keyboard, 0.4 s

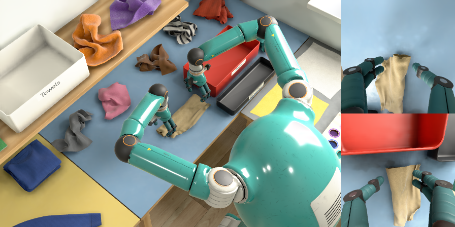R 57 1559 1189, 2 100 -3, 75 -3 -66, 61, tips 0 -40 146, 12 39 147, -12 38 147. L -93 1559 1013, 2 100 -2, -76 3 65, 62, tips 0 40 146, 12 -39 147, -12 -39 147. Base. Camera 1614, -3 82 57, 100 4 0

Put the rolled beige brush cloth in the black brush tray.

R> a1 f7 w2 z2 L> a4 f8 w2 i1 z2
